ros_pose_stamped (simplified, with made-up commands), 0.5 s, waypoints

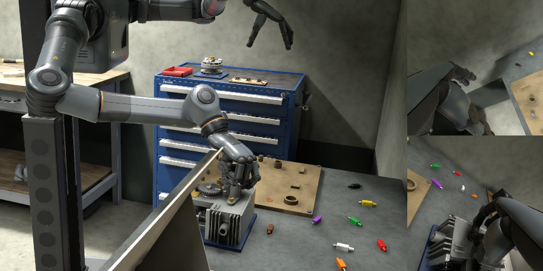R 536 -477 81, 2 -16 -99, 83 -54 11, 0, tips 13 37 107, 25 57 109, 6 45 64, -13 42 57. L 605 -11 363, 0 0 -100, -100 0 0, 96, tips 17 13 122, 29 -106 123, 6 -107 125, -18 -107 121. Base. Camera 523 -1418 522, -7 95 -32, 99 9 4
right_pose: {position: {x: 0.5360, y: -0.4773, z: 0.0807}, orientation: {x: 0.877, y: 0.473, z: -0.028, w: 0.077}}
right_gripper: {position: 0.0000}
right_thumb: {thumb_x: 0.0133, thumb_y: 0.0369, thumb_z: 0.1074}
right_index: {index_x: 0.0248, index_y: 0.0566, index_z: 0.1093}
right_middle: {middle_x: 0.0056, middle_y: 0.0446, middle_z: 0.0636}
right_ring: {ring_x: -0.0135, ring_y: 0.0420, ring_z: 0.0573}
left_pose: {position: {x: 0.6049, y: -0.0115, z: 0.3631}, orientation: {x: -0.707, y: 0.707, z: 0.000, w: 0.000}}
left_gripper: {position: 0.0960}
left_thumb: {thumb_x: 0.0169, thumb_y: 0.0126, thumb_z: 0.1220}
left_index: {index_x: 0.0291, index_y: -0.1060, index_z: 0.1235}
left_middle: {middle_x: 0.0056, middle_y: -0.1069, middle_z: 0.1246}
left_ring: {ring_x: -0.0180, ring_y: -0.1070, ring_z: 0.1210}
base: {forward: 0.0000, left: 0.0000, turn_left: 0.000}

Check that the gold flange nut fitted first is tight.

right_pose: {position: {x: 0.5355, y: -0.4800, z: 0.0804}, orientation: {x: 0.897, y: 0.431, z: -0.039, w: 0.086}}
right_thumb: {thumb_x: 0.0137, thumb_y: 0.0344, thumb_z: 0.1076}
right_index: {index_x: 0.0248, index_y: 0.0585, index_z: 0.1094}
right_middle: {middle_x: 0.0056, middle_y: 0.0446, middle_z: 0.0635}
right_ring: {ring_x: -0.0132, ring_y: 0.0412, ring_z: 0.0579}
left_pose: {position: {x: 0.6061, y: -0.0123, z: 0.3630}, orientation: {x: -0.707, y: 0.707, z: 0.000, w: 0.000}}
